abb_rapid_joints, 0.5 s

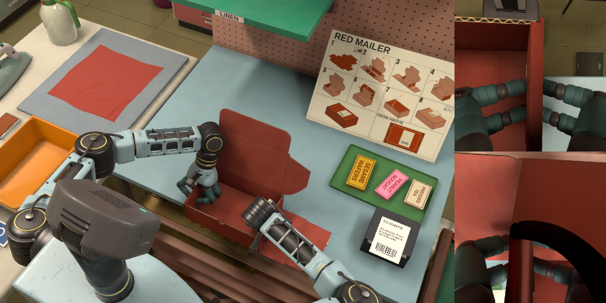R joints 60 39 -83 110 42 -78 -20, 490 -106 824, 40 2 -92, -5 100 0, 0, tips 19 -6 107, 19 7 107, -19 6 106, -19 -8 107. L joints 74 21 -90 67 94 -98 -42, 458 116 833, -42 5 -91, 0 100 5, 6, tips 19 12 108, 19 -10 106, -19 -10 107, -19 11 108. Torso joints 678. Base. Camera -118 -341 2011, 52 31 -79, 48 -88 -3
T_ROB_R: MoveAbsJ [60.3,39.1,-82.6,109.9,42.4,-77.8,-20.0], vmax, fine, tool0;
T_ROB_R: g_MoveTo 0.0;
T_ROB_R: Set_thumb [18.5,-5.5,107.3];
T_ROB_R: Set_index [18.6,7.0,107.3];
T_ROB_R: Set_middle [-18.6,5.6,106.3];
T_ROB_R: Set_ring [-18.6,-7.6,106.9];
T_ROB_L: MoveAbsJ [74.4,20.6,-89.8,67.1,94.5,-98.4,-42.1], vmax, fine, tool0;
T_ROB_L: g_MoveTo 6.0;
T_ROB_L: Set_thumb [18.6,12.0,107.9];
T_ROB_L: Set_index [18.6,-10.2,106.4];
T_ROB_L: Set_middle [-18.6,-10.1,107.2];
T_ROB_L: Set_ring [-18.6,11.1,107.6];
Set_torso [678.3];
Set_base [0.0,0.0,0.0];

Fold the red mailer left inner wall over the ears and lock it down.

T_ROB_R: MoveAbsJ [60.2,39.2,-82.9,110.5,41.6,-77.8,-19.6], vmax, fine, tool0;
T_ROB_R: g_MoveTo 0.2;
T_ROB_R: Set_thumb [18.5,-3.0,106.1];
T_ROB_R: Set_index [18.6,2.4,104.9];
T_ROB_R: Set_middle [-18.6,3.0,105.1];
T_ROB_R: Set_ring [-18.6,-3.8,105.4];
T_ROB_L: MoveAbsJ [73.7,19.7,-89.4,64.6,96.4,-100.4,-43.1], vmax, fine, tool0;
T_ROB_L: g_MoveTo 6.7;
T_ROB_L: Set_thumb [18.6,11.0,107.0];
T_ROB_L: Set_index [18.6,-12.0,107.6];
T_ROB_L: Set_middle [-18.6,-9.2,106.3];
T_ROB_L: Set_ring [-18.6,10.4,107.0];
Set_base [0.1,-0.1,0.0];
